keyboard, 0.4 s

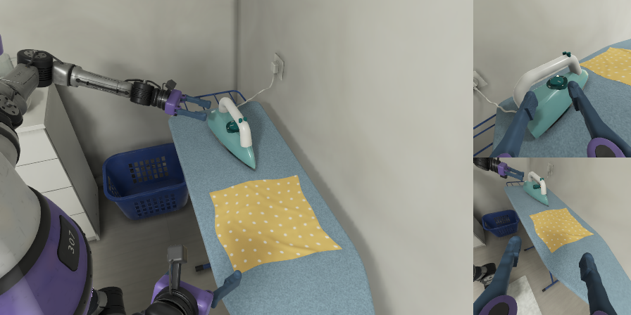R -55 573 313, 27 52 81, 93 8 -36, 100. L -108 661 929, 97 22 -13, -14 0 -99, 54. Camera 1667, 0 69 73, 100 0 0

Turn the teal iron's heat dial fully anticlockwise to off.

L> d10 f19 e4 x3
